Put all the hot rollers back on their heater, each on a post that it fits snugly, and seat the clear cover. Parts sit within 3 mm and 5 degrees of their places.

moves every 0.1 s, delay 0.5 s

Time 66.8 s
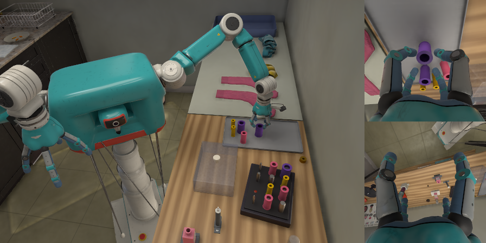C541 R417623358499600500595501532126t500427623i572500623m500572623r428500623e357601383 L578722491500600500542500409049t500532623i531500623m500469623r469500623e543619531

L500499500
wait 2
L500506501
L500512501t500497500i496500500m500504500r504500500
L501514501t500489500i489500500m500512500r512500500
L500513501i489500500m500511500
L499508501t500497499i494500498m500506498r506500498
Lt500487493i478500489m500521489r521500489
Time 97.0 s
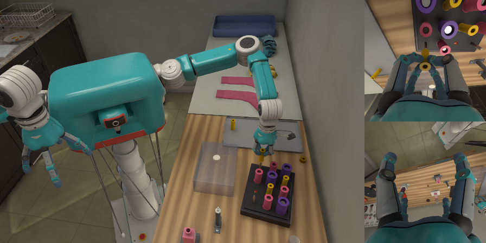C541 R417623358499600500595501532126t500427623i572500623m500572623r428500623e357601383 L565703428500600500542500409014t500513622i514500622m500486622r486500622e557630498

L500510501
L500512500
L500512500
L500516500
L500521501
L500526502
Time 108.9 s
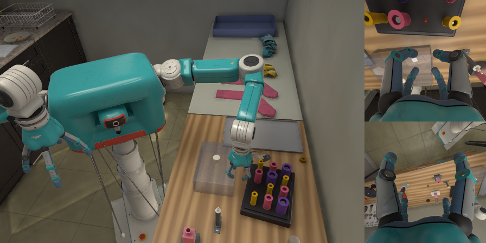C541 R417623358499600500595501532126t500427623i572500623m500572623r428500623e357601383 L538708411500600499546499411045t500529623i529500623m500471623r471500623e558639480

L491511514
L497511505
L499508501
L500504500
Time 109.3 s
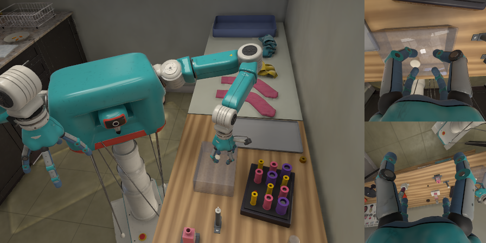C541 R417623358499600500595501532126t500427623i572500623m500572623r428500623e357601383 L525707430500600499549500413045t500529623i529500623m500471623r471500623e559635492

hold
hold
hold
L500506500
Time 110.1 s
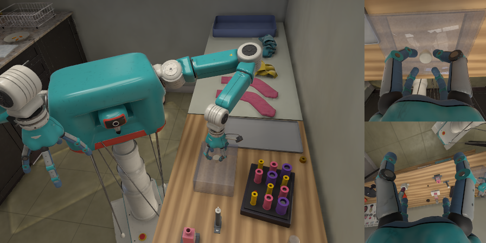C541 R417623358499600500595501532126t500427623i572500623m500572623r428500623e357601383 L521713437500600500550500414045t500529623i529500623m500471623r471500623e559636494

Lt500490500i489500500m500512500r511500500
Lt500492497i488500495m500512495r512500495
Lt500482488i473500481m500527482r527500481
Lt500472477i462500464m500538465r538500464
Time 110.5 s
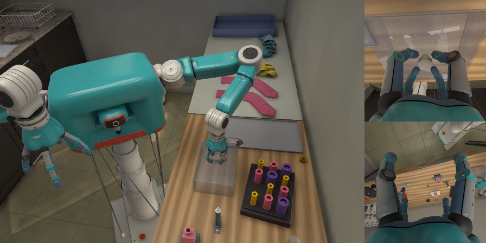C541 R417623358499600500595501532126t500427623i572500623m500572623r428500623e357601383 L521719437500600501550501414034t500523623i524500623m500475623r476500623e559638493

Lt500471476i461500462m500539463r539500462
hold
Lt500473478
hold
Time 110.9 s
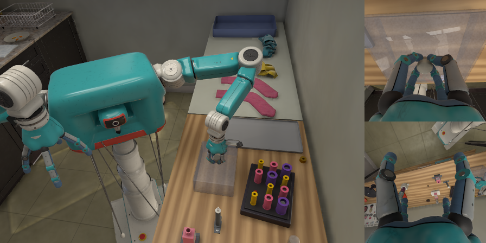C541 R417623358499600500595501532126t500427623i572500623m500572623r428500623e357601383 L521721436500600501550501414017t500515623i515500623m500484623r485500623e559639492

L499496501
L499490501
L500482501
L501469500
L503457498
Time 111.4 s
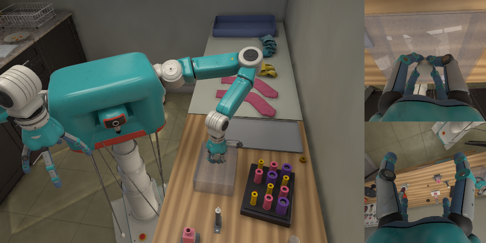C541 R417623358499600500595501532126t500427623i572500623m500572623r428500623e357601383 L521721436500600501550501414013t500512621i513500622m500486622r487500622e559639492

L507451495
L513451492500501500500
L521456487500502500500
L529463482500502500500
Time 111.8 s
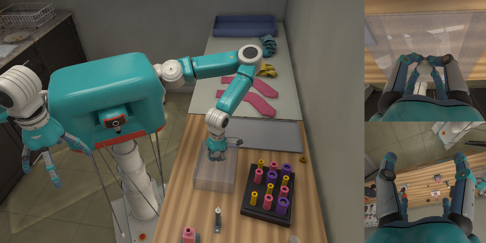C541 R417623358499600500595501532126t500427623i572500623m500572623r428500623e357601383 L521716436500600501550501414013t500512621i513500622m500485622r487500622e559638493

L535474477500503500500
L540484475500503500500
L542493473500503500500
L543498473499503500500
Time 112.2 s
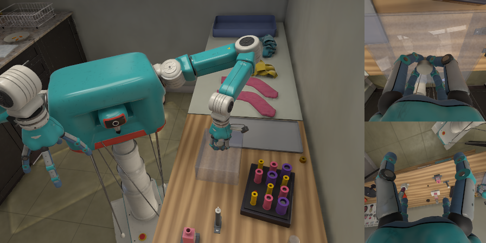C541 R417623358499600500595501532126t500427623i572500623m500572623r428500623e357601383 L526696434500600500549500413013t500512621i513500622m500486622r487500622e557630497

L542501474499504500500
L542502475500504499500e500507476
L539503476500503499500e499507474
L535503478499502499500e499509475
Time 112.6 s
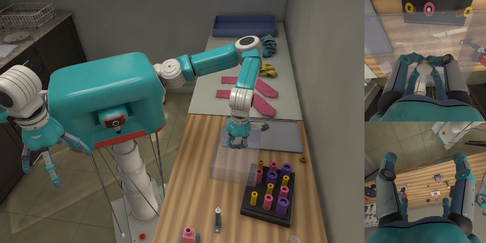C541 R417623358499600500595501532126t500427623i572500623m500572623r428500623e357601383 L542687423500600501546501411013t500512621i513500622m500486622r487500622e557629495

L524504485499502499500e499508481
L513504492e499505489
L506502497e499501496
L503500499
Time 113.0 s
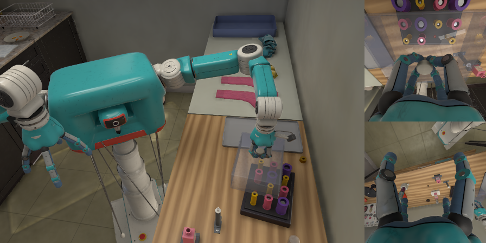C541 R417623358499600500595501532126t500427623i572500623m500572623r428500623e357601383 L560688412500600501541501409013t500512621i513500622m500486622r487500622e558633486

L501498500500500500500
L500498500
Lt500474479m500539462
hold
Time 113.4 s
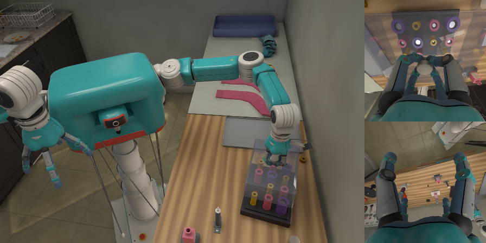C541 R417623358499600500595501532126t500427623i572500623m500572623r428500623e357601383 L569691405500600500539500408013t500512621i513500622m500486622r487500622e557636478

hold
hold
hold
L499497502
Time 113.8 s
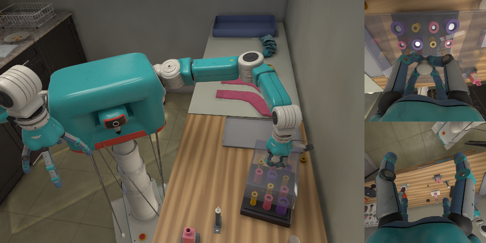C541 R417623358499600500595501532126t500427623i572500623m500572623r428500623e357601383 L570691405500600500539500408013t500512621i513500622m500486622r487500622e557636477

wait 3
L500505501501500500500
L500513501
L499522501502499499500
L499526501
L499528501
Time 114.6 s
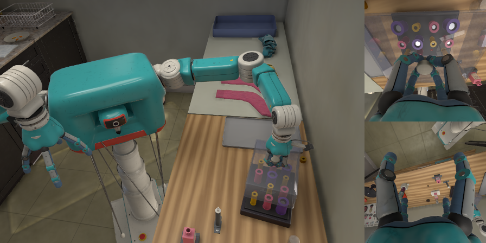C541 R417623358499600500595501532126t500427623i572500623m500572623r428500623e357601383 L570691405500600500539500408013t500512621i513500622m500486622r487500622e557636477

L500527501
L500522501
L499516501
L499512501
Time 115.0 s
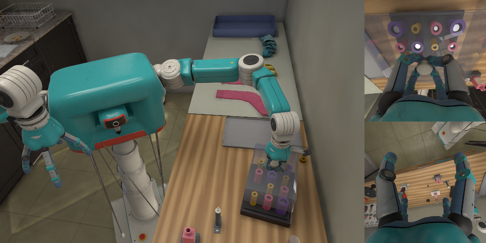C541 R417623358499600500595501532126t500427623i572500623m500572623r428500623e357601383 L570699405501600503539502408013t500512621i513500622m500486622r487500622e557638476

L500509501
L499507502
Lt500474480r538500465
L500507502
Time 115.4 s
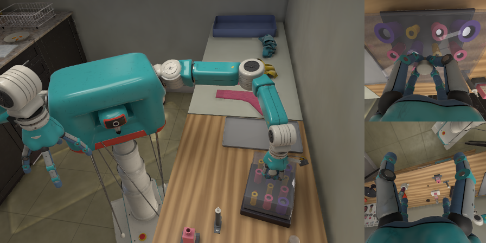C541 R417623358499600500595501532126t500427623i572500623m500572623r428500623e357601383 L570711405501600503539502408013t500512621i513500622m500486622r487500622e557643475

hold
Lt500479486i468500475m500532474r531500476
L500504503t500492496i487500494m500513494r512500494
L500501503t500501500i501500500m500499500r499500500
L500500502t500502500i502500500m500498500r498500500
